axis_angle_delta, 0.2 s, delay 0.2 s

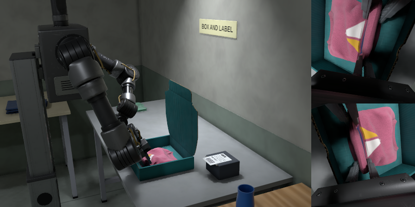R 360 -51 34, 42 14 -90, 91 1 42, 26. L 358 62 33, 42 -8 -91, -91 -1 -42, 6. Base. Camera -38 -1381 781, 31 90 -30, 94 -34 -4

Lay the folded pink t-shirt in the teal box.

right position: -0.2 -0.1 1.5
left position: -0.2 0.0 1.5; rotation: -0.21 0.97 0.14 0.2; gripper: 2.6
base: 0.0 0.0 0.0
